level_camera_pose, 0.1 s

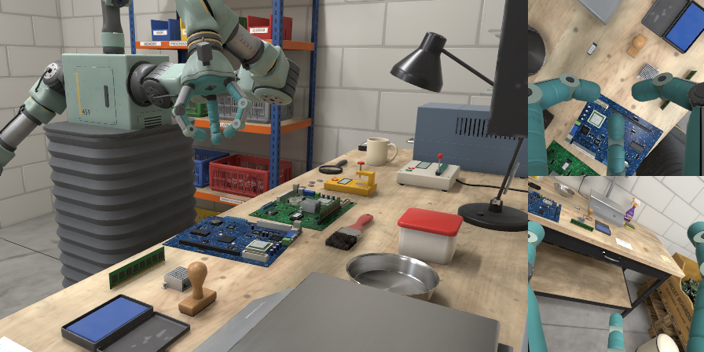R -753 111 1077, 74 7 -67, -67 1 -74, 142, tips 0 -82 147, 71 41 147, -71 41 147. L -78 131 726, 14 91 -40, -83 -11 -55, 34, tips 0 25 133, 22 -13 133, -21 -12 133. Camera 383, 0 25 97, 100 -1 0
R312528519574507433433501426142t500500500i500500500m500500500 L481533432514591460417489445034t500500500i500500500m500500500

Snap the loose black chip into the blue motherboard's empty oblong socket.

L486540428516590460430481431034m499500500
